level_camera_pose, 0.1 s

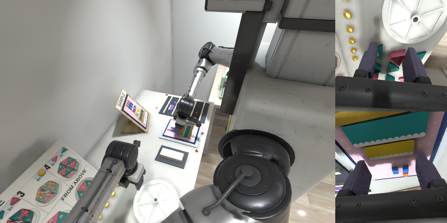R 45 727 672, -19 98 7, -34 0 -94, 76. L -147 579 270, 0 100 0, 94 0 -34, 44. Base. Camera 763, -2 67 74, 100 4 0
R511682418481598507466500406076 L463645318500600500594500466044 B500500500

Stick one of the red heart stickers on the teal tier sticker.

R510678423481598507462499407036
